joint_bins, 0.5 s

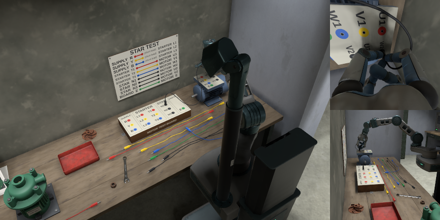R joints 58 -48 46 62 21 48 15, 708 -331 949, 32 -30 -90, 65 -63 43, 0, tips 0 -20 158, 12 0 152, 0 -23 99, -7 0 151. Torso joints 566. Base. Camera -532 624 2006, 67 -32 -67, -49 -87 -7

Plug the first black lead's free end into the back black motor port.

128 128 130 129 127 125 129 0 128 128 128 128 128 128 128 128 128 128 128 128 128 128 128 128
